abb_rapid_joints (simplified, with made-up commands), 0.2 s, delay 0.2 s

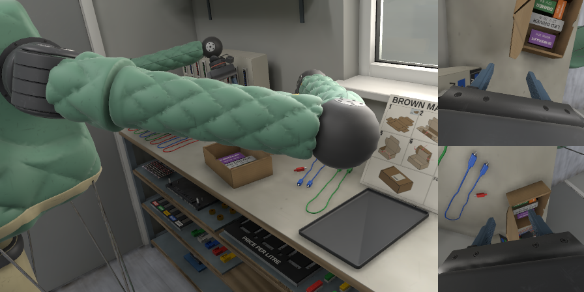R joints 68 55 -81 104 -80 63 -33, 746 -204 185, -4 52 -85, -96 22 17, 70. L joints 61 42 -61 91 84 -84 -60, 852 203 219, 0 -36 -93, -98 20 -8, 70. Torso joints 778. Base. Camera -111 -1029 699, 53 75 -41, 77 -62 -13
T_ROB_R: MoveAbsJ [68.3,54.8,-81.0,104.1,-80.2,62.9,-32.7], v10, fine, tool0;
T_ROB_R: g_MoveTo 70.1;
T_ROB_L: MoveAbsJ [61.1,42.3,-60.8,91.2,84.2,-83.9,-60.2], v10, fine, tool0;
T_ROB_L: g_MoveTo 69.6;
Set_torso [778.4];
Set_base [0.0,0.0,0.0];

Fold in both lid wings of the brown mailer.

T_ROB_R: MoveAbsJ [68.3,54.9,-81.0,104.3,-80.2,62.8,-32.6], v10, fine, tool0;
T_ROB_L: MoveAbsJ [58.6,39.5,-59.5,82.4,96.5,-90.8,-62.8], v200, fine, tool0;
Set_base [-0.1,0.1,0.1];
